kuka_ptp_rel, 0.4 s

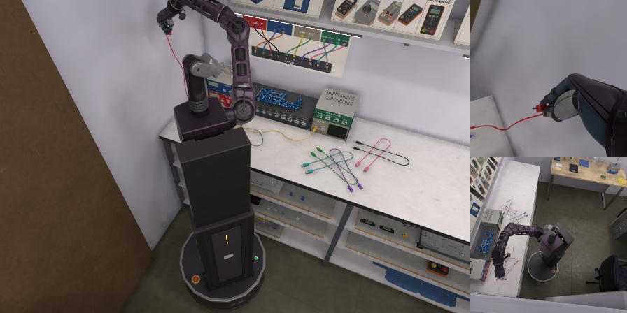R joints 132 19 -102 63 -50 70 150, 546 2 1413, 24 -7 -97, 32 95 1, 1, tips 5 31 104, 18 44 106, 0 45 108, -11 39 103, -24 40 91. Torso joints 779. Base. Camera -822 146 2125, 62 -19 -76, -33 -94 -3

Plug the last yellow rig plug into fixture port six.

GRIP(0.0)
